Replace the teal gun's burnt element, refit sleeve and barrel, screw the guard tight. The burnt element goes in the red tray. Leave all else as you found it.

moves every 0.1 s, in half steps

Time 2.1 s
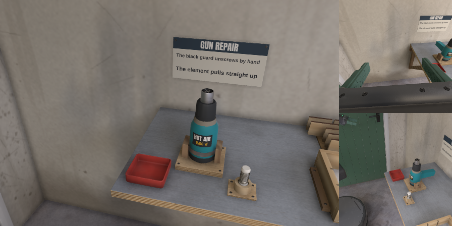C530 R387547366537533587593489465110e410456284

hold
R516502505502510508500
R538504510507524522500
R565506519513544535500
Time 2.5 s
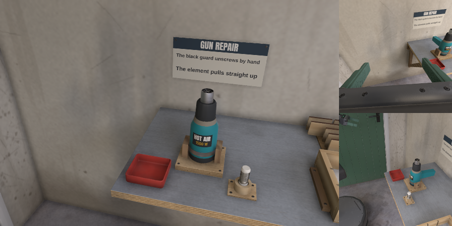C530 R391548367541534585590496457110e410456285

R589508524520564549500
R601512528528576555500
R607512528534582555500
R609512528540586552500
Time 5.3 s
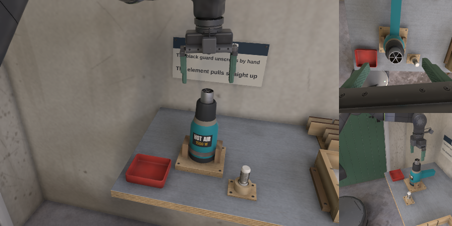C530 R528571416506600499599494491110e462494349

R506554502502532512500
R496530498500516506500
R496514498
hold
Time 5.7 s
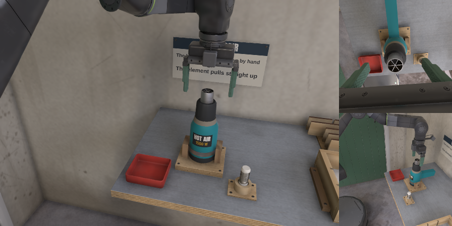C530 R528579416500600500597500475110e465499351

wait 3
R498498496
R498496494
hold
hold
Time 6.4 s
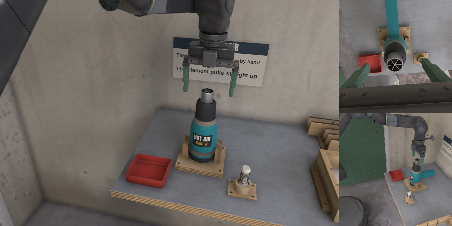C530 R528579416500600500597500476110e465499351

hold
R496516500500500500466
R496538500
R498556500
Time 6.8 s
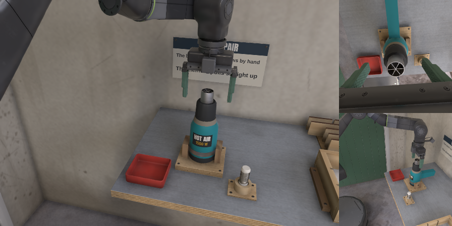C530 R528585416500600500597500476105e465500352

R498560500
R498554500
R498540498
R498522498
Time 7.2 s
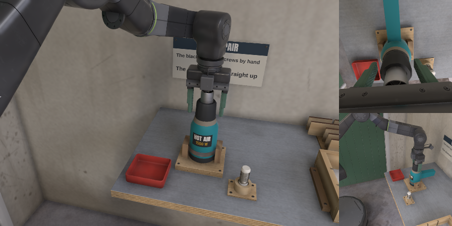C530 R528596416500600500597500476076e467504354

hold
hold
R498496498500500500470
hold
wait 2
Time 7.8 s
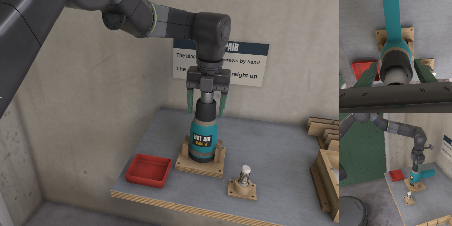C530 R528596417500600500597500476076e467504355

hold
hold
hold
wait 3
R498498498500452500500
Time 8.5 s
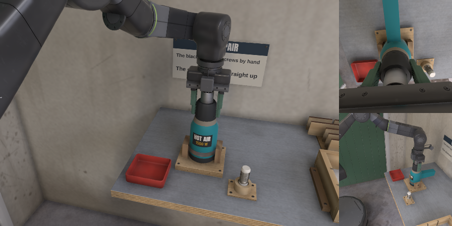C530 R528596416500600500597500476057e467504355

R498498498500404500500
R498498498500386500500
R498498498500384500500
R498498498500384500500
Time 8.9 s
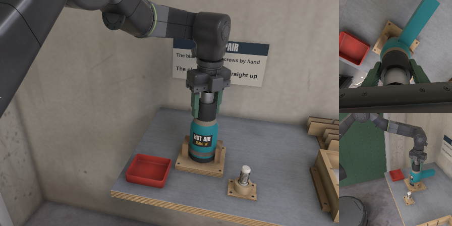C530 R528596416500600500586500550057e467504355

R498498498500386500500
R498498498500386500500
R498498498500384500500
R498498498500384500500
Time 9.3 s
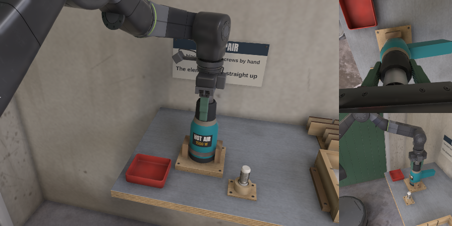C530 R528596416500600500519500598057e467504355

R498498498500386500500
R498498498500386500500
R498498498500384500500
R498498500500384500500
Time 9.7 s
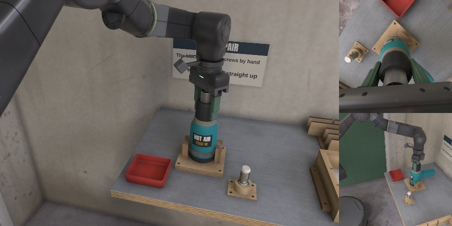C530 R528596416500600500447500585057e467504354

R498498500500386500500
R498498500500386500500
R498498500500384500500
R498498500500384500500
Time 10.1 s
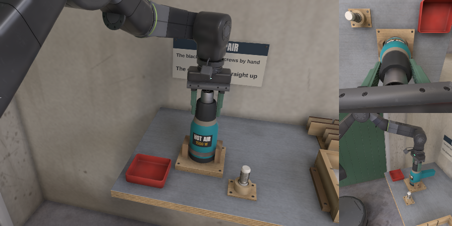C530 R528595416500600500400500505057e467504355

R498498500500386500500
R498498500502386500500
R496498500502384500500
R496498500500384500500
